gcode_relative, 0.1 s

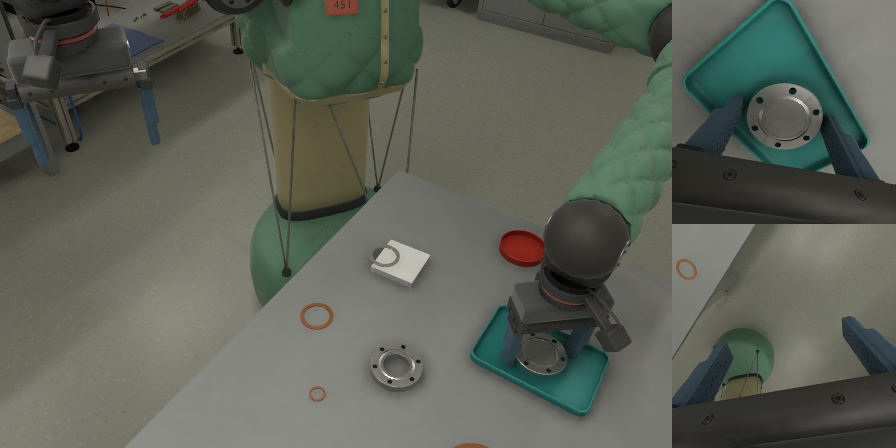R 648 -514 296, 0 0 -100, 0 -100 0, 110. L 905 -26 19, 0 0 -100, -21 -98 0, 80. Camera 1269 -449 691, -69 25 -68, 33 94 1

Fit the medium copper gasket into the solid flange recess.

T1 G91 G1 X0.0 Y0.1 Z0.0
T2 G91 G1 X0.3 Y0.0 Z0.7 A0.0 B0.0 C0.0 S84.6
